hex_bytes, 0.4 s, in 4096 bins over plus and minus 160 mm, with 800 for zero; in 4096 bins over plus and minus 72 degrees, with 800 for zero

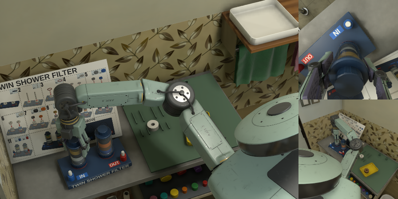R -300 1334 1090, 0 100 0, -96 0 27, 59. Base. Camera 1443, -2 71 70, 100 3 0

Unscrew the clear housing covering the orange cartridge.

8017FF80880080080062C800800800
